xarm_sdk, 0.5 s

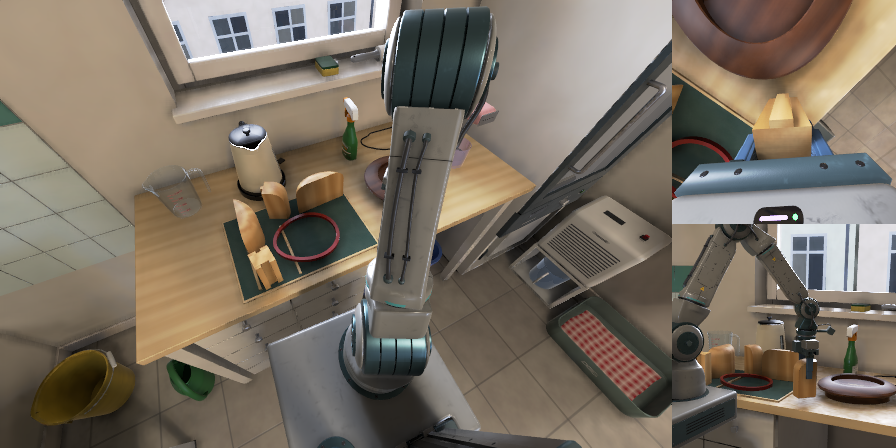R 403 -245 104, 1 0 -100, -67 -74 -1, 53. Base. Head -22 53. Camera -7 122 696, 56 -23 -80, -37 -93 0
arm.set_servo_cartesian([402.7, -245.0, 103.7, -179.4, -0.6, -41.9])
arm.set_gripper_position(411)
base.move(0.0, 0.0, 0.0)
head.move(-22.0, 53.0)

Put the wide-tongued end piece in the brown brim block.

arm.set_servo_cartesian([478.1, -281.4, 166.0, -179.3, 0.1, -63.1])
arm.set_gripper_position(332)
